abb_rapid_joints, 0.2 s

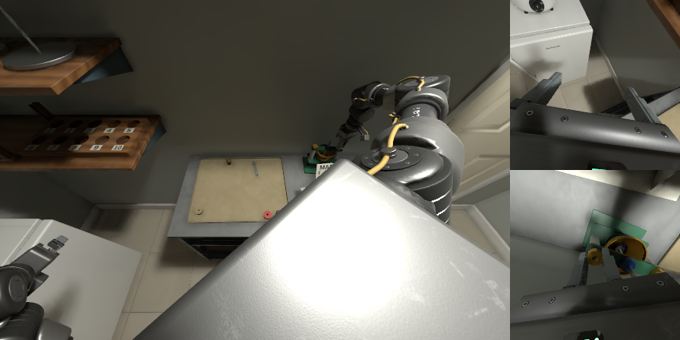R joints 53 82 -86 54 -60 15 75, 287 -787 175, 1 0 -100, 17 98 0, 25. L joints 12 1 11 135 -27 -102 29, 512 324 337, 69 21 -69, 29 -96 0, 110. Torso joints 945. Base. Head -41 54. Camera 105 -48 811, 45 -38 -81, -65 -76 0
T_ROB_R: MoveAbsJ [53.2,82.3,-86.3,53.7,-59.8,15.1,75.3], vmax, fine, tool0;
T_ROB_R: g_MoveTo 25.1;
T_ROB_L: MoveAbsJ [11.7,0.8,11.1,135.3,-26.9,-102.3,29.4], vmax, fine, tool0;
T_ROB_L: g_MoveTo 110.0;
Set_torso [944.5];
Set_base [0.0,0.0,0.0];
Set_head [-40.5,53.8];

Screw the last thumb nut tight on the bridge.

T_ROB_R: MoveAbsJ [50.1,82.0,-81.6,53.1,-61.1,13.8,103.2], vmax, fine, tool0;
T_ROB_R: g_MoveTo 15.1;
T_ROB_L: MoveAbsJ [11.8,0.8,11.0,135.2,-27.0,-102.3,29.5], vmax, fine, tool0;
